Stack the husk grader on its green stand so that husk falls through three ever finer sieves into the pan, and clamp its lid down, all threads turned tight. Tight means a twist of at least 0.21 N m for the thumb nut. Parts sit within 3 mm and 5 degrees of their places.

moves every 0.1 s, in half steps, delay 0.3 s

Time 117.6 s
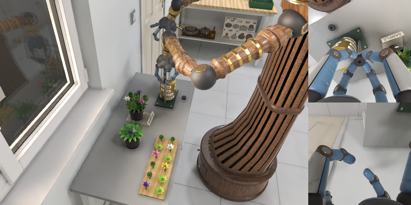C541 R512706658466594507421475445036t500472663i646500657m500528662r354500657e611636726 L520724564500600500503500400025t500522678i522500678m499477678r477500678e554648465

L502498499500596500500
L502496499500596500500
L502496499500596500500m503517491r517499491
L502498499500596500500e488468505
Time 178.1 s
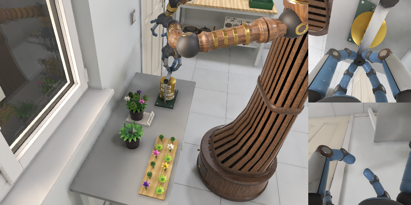C541 R509706675466593511416474453036t500472663i646500657m500528662r354500658e618635729 L528724598499600500437499422025t500522679i523499678m498477679r478501679e540629497

L505496497500518500500
L505496497500518500500
L505496497500516500500
L505496497500516500500t499487493i485506492m504519489r519494489
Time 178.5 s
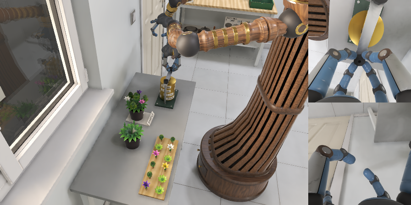C541 R509706675466593511416474453036t500472663i646500657m500528662r354500658e618635729 L528724598500600500428500430025t500522679i523499678m498477679r478501679e540628497

L505496497500516500500
L505496497500516500500
L503496497500518500500
L503498497500500500500
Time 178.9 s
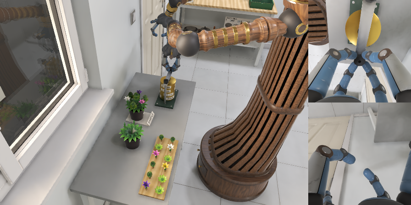C541 R509706675466593511416474453036t500472663i646500657m500528662r354500658e618635729 L529724598500600500421500439025t500522679i523499678m498477679r478501679e540628497

Lt499487493i485507492m504519490r519493490
hold
hold
hold
